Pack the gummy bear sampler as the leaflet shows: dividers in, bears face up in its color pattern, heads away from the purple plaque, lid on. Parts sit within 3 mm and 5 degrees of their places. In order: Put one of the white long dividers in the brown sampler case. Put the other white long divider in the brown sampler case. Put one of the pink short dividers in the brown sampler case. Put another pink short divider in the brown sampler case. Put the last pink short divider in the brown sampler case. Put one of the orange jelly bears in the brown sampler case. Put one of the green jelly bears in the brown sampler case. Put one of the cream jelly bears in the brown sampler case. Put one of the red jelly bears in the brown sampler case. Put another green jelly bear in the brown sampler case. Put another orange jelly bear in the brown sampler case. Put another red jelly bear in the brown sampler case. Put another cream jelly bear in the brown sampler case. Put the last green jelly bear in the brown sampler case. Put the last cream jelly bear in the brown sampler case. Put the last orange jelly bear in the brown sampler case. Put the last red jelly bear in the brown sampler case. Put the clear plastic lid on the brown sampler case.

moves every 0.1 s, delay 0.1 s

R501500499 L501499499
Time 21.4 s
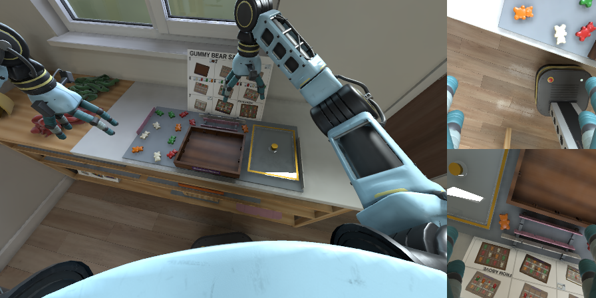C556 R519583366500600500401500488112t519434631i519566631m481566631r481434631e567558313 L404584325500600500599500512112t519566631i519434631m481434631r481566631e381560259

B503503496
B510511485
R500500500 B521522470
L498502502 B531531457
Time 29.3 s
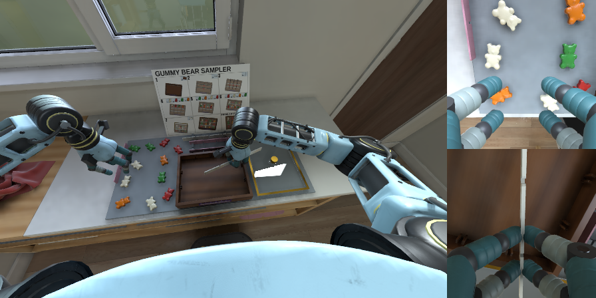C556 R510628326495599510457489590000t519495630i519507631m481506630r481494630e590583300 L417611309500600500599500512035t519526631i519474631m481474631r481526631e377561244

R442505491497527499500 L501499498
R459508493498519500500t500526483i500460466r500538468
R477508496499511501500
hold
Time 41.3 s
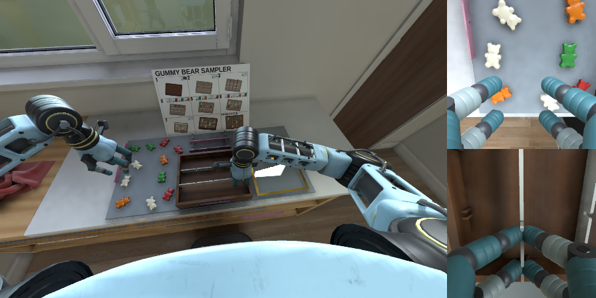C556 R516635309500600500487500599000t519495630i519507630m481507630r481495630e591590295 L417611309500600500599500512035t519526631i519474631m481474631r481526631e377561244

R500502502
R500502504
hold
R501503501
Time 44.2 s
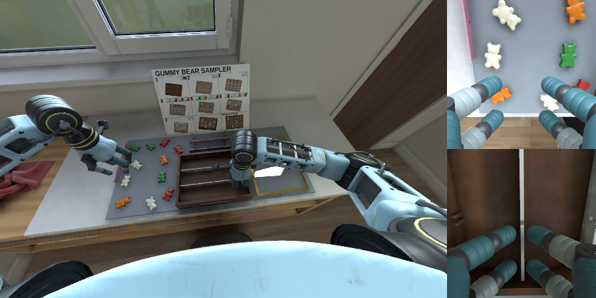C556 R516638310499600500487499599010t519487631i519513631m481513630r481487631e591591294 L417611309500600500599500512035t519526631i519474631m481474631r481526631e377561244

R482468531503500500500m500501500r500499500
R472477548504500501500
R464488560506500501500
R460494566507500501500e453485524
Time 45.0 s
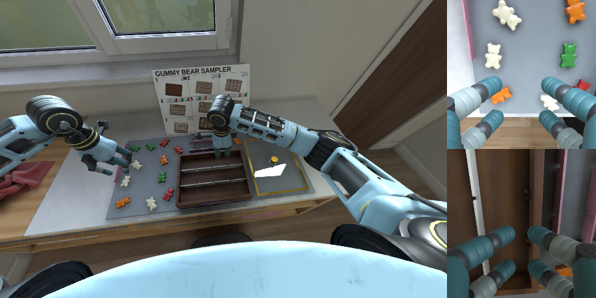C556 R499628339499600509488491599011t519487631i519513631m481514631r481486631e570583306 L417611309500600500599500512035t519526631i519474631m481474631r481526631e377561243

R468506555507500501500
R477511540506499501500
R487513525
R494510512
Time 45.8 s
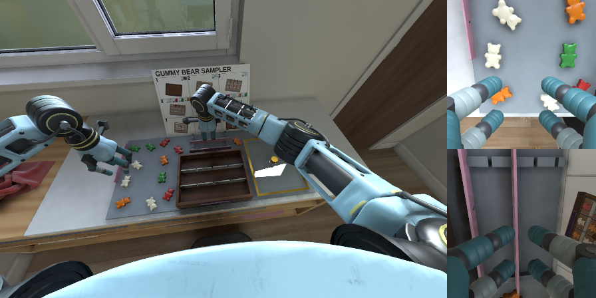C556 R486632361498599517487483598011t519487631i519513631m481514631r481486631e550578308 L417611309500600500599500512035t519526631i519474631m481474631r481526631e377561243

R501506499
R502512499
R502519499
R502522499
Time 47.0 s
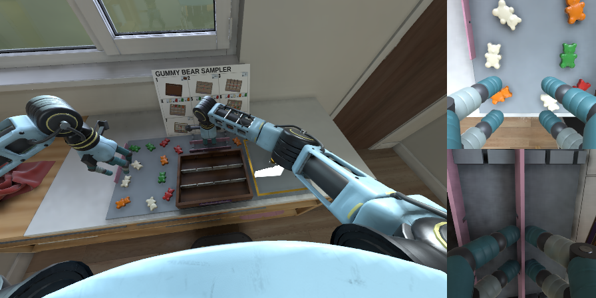C556 R486643361497599517488483598001t519492631i519509631m481509631r481491631e549582306 L417611309500600500599500512035t519526631i519474631m481474631r481526631e377561243

R501491499t500511494i500484491m500484491r500515492
R501480499500499500500t500523487i500469480m500469480r500530480
R500467494500495500500t500529481i500460467m500460467r500539467e508488507
R499460488499489500500t500527482m500462468r500538468e511486508
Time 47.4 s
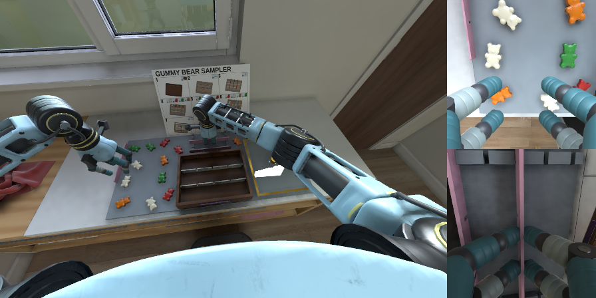C556 R486641361497599517488483598000t519493630i519507630m481507630r481493630e549581306 L417611309500600500599500512035t519526631i519474631m481474631r481526631e377561243

R496465474498477499500e515491506
R494474461498464499500r500537469e518497504
R492485450497454498500e518501502
R490492444497448498500
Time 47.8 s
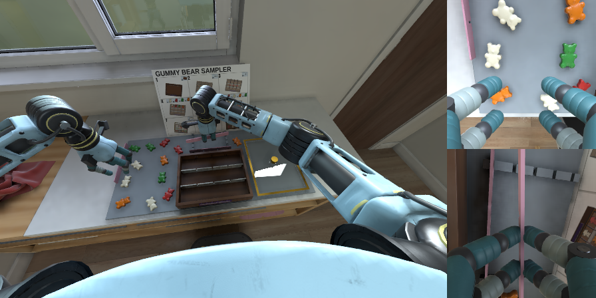C556 R485631357495599516474483595000t519494629i519506630m481506630r481494630e554579308 L417611309500600500599500512035t519526631i519474631m481474631r481526631e377561243

R490497442496446497500
R489499441496445497500
R489500441496445497500
R489501441497446497500
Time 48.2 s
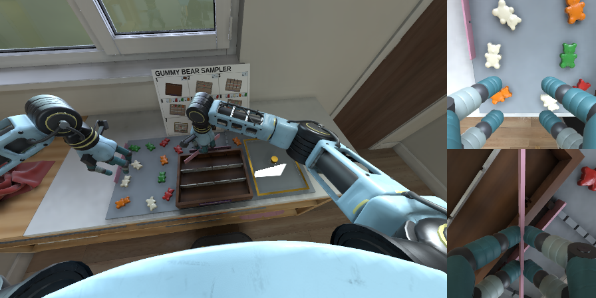C556 R481627340491599510428487568000t519494629i519506630m481506630r481494630e558579308 L417611309500600500599500512035t519526631i519474631m481474631r481526631e377561243

R490501444498448497500
R491503449498453497500
R493507459499462497500
R495510470499472498500
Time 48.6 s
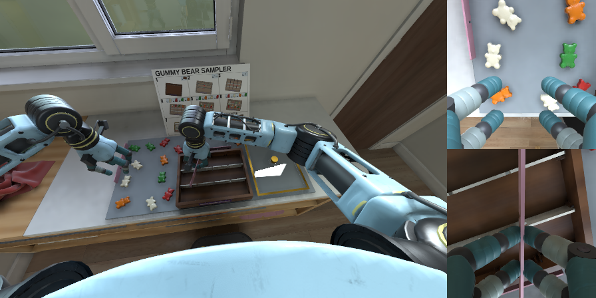C556 R477628321491600502401491512000t519494629i519506630m481506630r481494630e558580308 L417611309500600500599500512035t519526631i519474631m481474631r481526631e377561244

R497508482
R499505491499492499500
hold
hold
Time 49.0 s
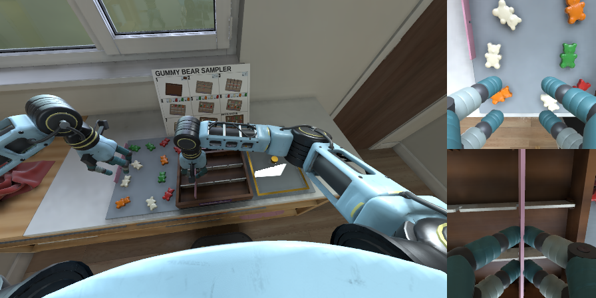C556 R476630314493600499401493489000t519494629i519506630m481506630r481494630e556581308 L417611309500600500599500512035t519526631i519474631m481474631r481526631e377561244

hold
R501499499
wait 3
R501499499
hold
hold
R502504499500499501500
R503509499
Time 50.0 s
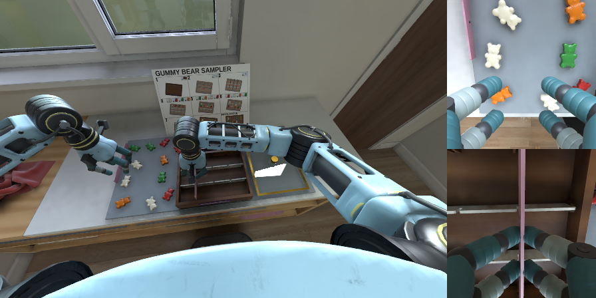C556 R476631313494600499401493487000t519494629i519506630m481506630r481494630e556581308 L417611309500600500599500512035t519526631i519474631m481474631r481526631e377561244

R504512499
R504512499501499500500
R503509499
R501507499e500499500
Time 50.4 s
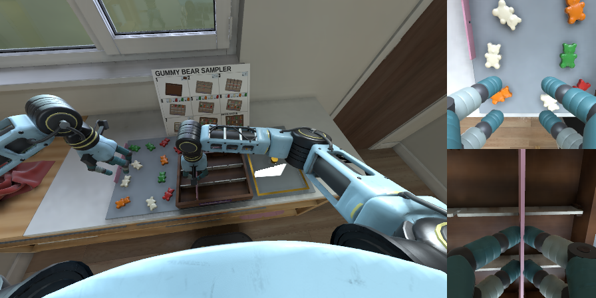C556 R477634313493600499401493486000t519494629i519506630m481506630r481494630e557582307 L417611309500600500599500512035t519526631i519474631m481474631r481526631e377561244

R499504499t500525484i500461467
R498502499
R497501498
R497501498
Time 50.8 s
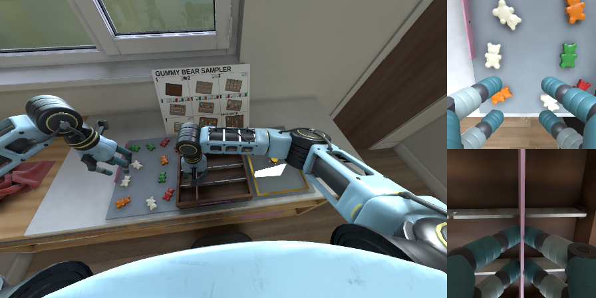C556 R476636313493600499401493486000t519494629i519506630m481506630r481494630e556582307 L417611309500600500599500512035t519526631i519474631m481474631r481526631e377561244

R499501499
R502501499
R504501499
R505501500
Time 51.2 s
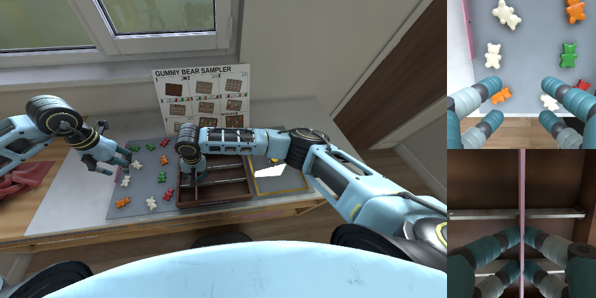C556 R476636313493600499401493486000t519494629i519506630m481506630r481494630e556582307 L417611309500600500599500512035t519526631i519474631m481474631r481526631e377561244

R503503500
R502505499
R501509499
R501510499
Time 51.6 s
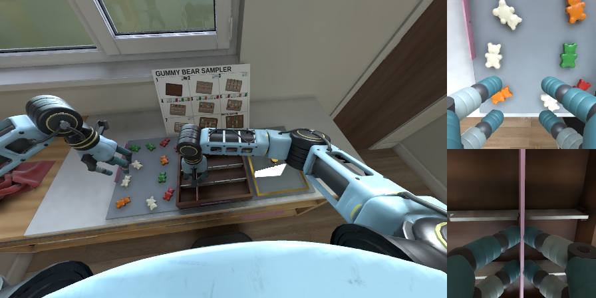C556 R476637313493600499401493486000t519494629i519506630m481506630r481494630e557583307 L417611309500600500599500512035t519526631i519474631m481474631r481526631e377561244

R501508499
hold
hold
hold
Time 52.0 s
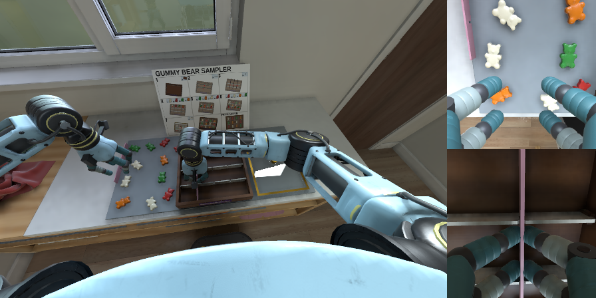C556 R476640313493600499401493486000t519494629i519506630m481506630r481494630e556584306 L417611309500600500599500512035t519526631i519474631m481474631r481526631e377561244

R501500499
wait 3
Rt500513493i500477486m500478487r500521487
Rt500500501i500501500m500501500r500501500
R501499499t500498500i500502500m500502500r500498500
Rt500496500i500504500m500504500r500496500
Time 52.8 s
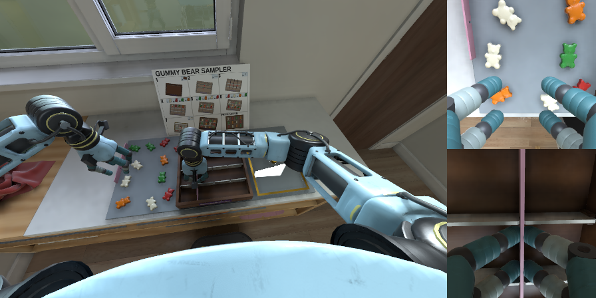C556 R476640313493600499401493486000t519494630i519507630m481507630r481493630e556584306 L417611309500600500599500512035t519526631i519474631m481474631r481526631e377561244

hold
hold
Rt500498500i500502500m500502500r500498500
Rt500498501m500502501r500498501
